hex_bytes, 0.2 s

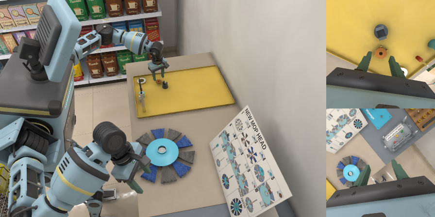R -102 717 371, 33 94 -11, -31 0 -95, 60. L -84 1022 1245, -1 100 0, -87 -1 -49, 50. Base. Camera 1073, -4 73 69, 100 5 0

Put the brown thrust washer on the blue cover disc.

80080080080080080073B7EE8078A48008008008CA800800800
